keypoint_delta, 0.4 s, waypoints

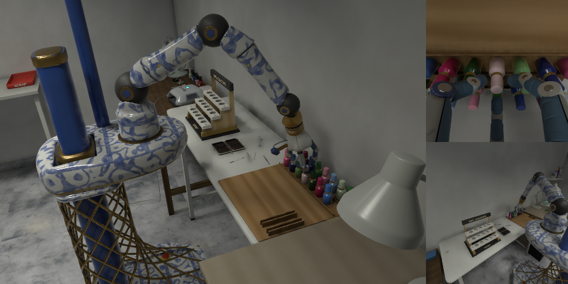R 263 697 1114, 26 96 8, 17 -13 98, 34, tips 0 -25 147, 22 13 146, -21 12 146. Base. Camera 778, -4 46 89, 100 9 0

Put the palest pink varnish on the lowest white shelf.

R500509501502498512498501488t500508500i494497500m506497500
